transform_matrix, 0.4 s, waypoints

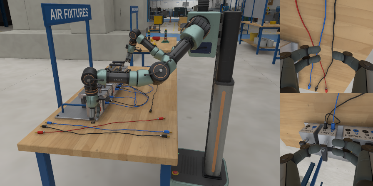R 599 -247 181, 32 -23 -92, -9 96 -28, 23, tips 0 -21 130, 12 19 131, -12 20 131. L 535 545 61, 2 -10 -99, -25 96 -10, 23, tips 0 21 130, 12 -20 131, -12 -20 130. Base. Camera 76 1429 584, 23 -90 -37, -97 -25 -1
right matrix: -0.944 -0.092 0.316 0.599 -0.172 0.957 -0.235 -0.247 -0.281 -0.276 -0.919 0.181; gripper: 0.023; thumb: 0.000 -0.021 0.130; index: 0.012 0.019 0.131; middle: -0.012 0.020 0.131
left matrix: -0.968 -0.248 0.024 0.535 -0.249 0.963 -0.100 0.545 0.002 -0.102 -0.995 0.061; gripper: 0.023; thumb: 0.000 0.021 0.130; index: 0.012 -0.020 0.131; middle: -0.012 -0.020 0.130
base: 0.000 0.000 0.000

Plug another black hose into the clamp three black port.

right matrix: -0.944 -0.092 0.317 0.599 -0.172 0.957 -0.233 -0.248 -0.282 -0.274 -0.919 0.180
left matrix: -0.968 -0.248 0.025 0.535 -0.250 0.963 -0.097 0.543 0.000 -0.100 -0.995 0.062; gripper: 0.024
base: 0.031 0.042 -0.053
